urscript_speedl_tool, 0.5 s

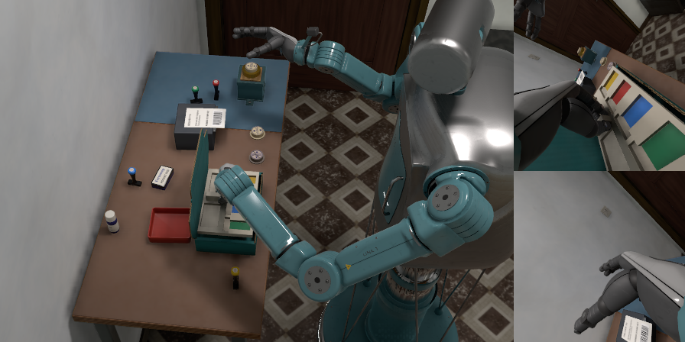R -33 1038 1278, -95 -5 -29, -30 14 94, 96, tips 15 -12 123, 21 106 124, 4 106 125. L -89 1269 964, -30 95 5, -7 4 -100, 8, tips 15 -33 125, 21 -56 126, 5 -57 125. Base. Camera 2213, 0 77 63, 100 0 0

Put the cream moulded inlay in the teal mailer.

speedl(in_tool([0.000, 0.000, 0.000, 0.00, 0.00, 0.00]), a=5) # right
rq_move(0) # right
set_thumb([0.000, 0.000, 0.000]) # right
set_index([0.000, 0.000, 0.000]) # right
set_middle([0.000, 0.000, 0.000]) # right
speedl(in_tool([0.025, 0.001, 0.086, 0.01, -0.02, -0.01]), a=5) # left
rq_move(255) # left
set_thumb([0.002, 0.000, 0.000]) # left
set_index([0.000, 0.000, 0.000]) # left
set_middle([0.000, 0.000, 0.000]) # left
set_base([0.000, 0.000, 0.000])
